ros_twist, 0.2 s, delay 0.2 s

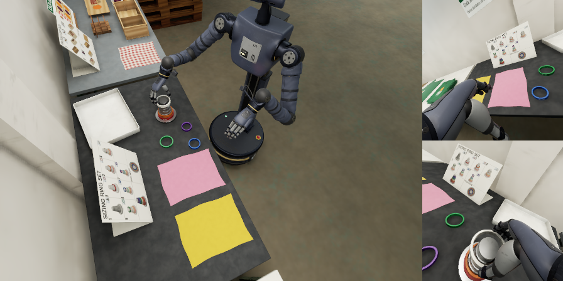R 567 -286 149, 8 29 -95, 98 -21 2, 82, tips 15 -1 124, 21 97 125, 4 95 125, -13 91 122, -27 91 109. L 509 200 243, 17 -17 -97, -98 0 -17, 96, tips 15 12 123, 21 -106 124, 4 -106 125, -13 -107 122, -28 -104 102. Base. Camera 1117 493 1159, -44 -31 -85, -64 77 5

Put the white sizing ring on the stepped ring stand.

right_twist: {linear: {x: 0.000, y: 0.000, z: -0.091}, angular: {x: 0.00, y: 0.00, z: 0.00}}
right_gripper: {position: 0.068}
right_thumb: {thumb_x: 0.000, thumb_y: 0.000, thumb_z: 0.000}
right_index: {index_x: 0.000, index_y: 0.000, index_z: 0.000}
right_middle: {middle_x: 0.000, middle_y: 0.000, middle_z: 0.000}
right_ring: {ring_x: 0.000, ring_y: 0.000, ring_z: 0.000}
right_little: {little_x: 0.000, little_y: 0.000, little_z: 0.000}
left_twist: {linear: {x: 0.000, y: 0.000, z: 0.000}, angular: {x: 0.00, y: 0.00, z: 0.00}}
left_gripper: {position: 0.096}
left_thumb: {thumb_x: 0.000, thumb_y: 0.000, thumb_z: 0.000}
left_index: {index_x: 0.000, index_y: 0.000, index_z: 0.000}
left_middle: {middle_x: 0.000, middle_y: 0.000, middle_z: 0.000}
left_ring: {ring_x: 0.000, ring_y: 0.000, ring_z: 0.000}
left_little: {little_x: 0.000, little_y: 0.000, little_z: 0.000}
cmd_vel: {linear: {x: 0.000, y: 0.000}, angular: {z: 0.00}}
